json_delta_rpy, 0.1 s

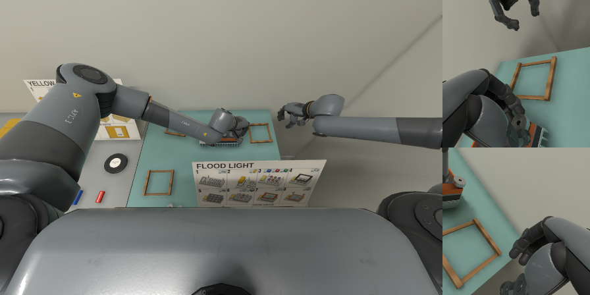R 552 -303 127, 1 -1 -100, 91 41 0, 35, tips 17 21 124, 26 72 124, 6 72 124, -13 40 67. L 504 -89 88, 0 0 -100, -71 70 0, 18, tips 17 -27 124, 25 -63 124, 6 -60 124, -14 -43 56. Base. Head 0 62. Camera 114 0 689, 47 0 -88, 0 -100 0

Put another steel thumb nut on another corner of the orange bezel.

{"left": {"grip": 0.19, "thumb": {"thumb_x": -1.0, "thumb_y": 1.1, "thumb_z": 0.0}, "index": {"index_x": 0.0, "index_y": -1.1, "index_z": -1.0}, "middle": {"middle_x": 0.0, "middle_y": -1.1, "middle_z": -0.8}}}
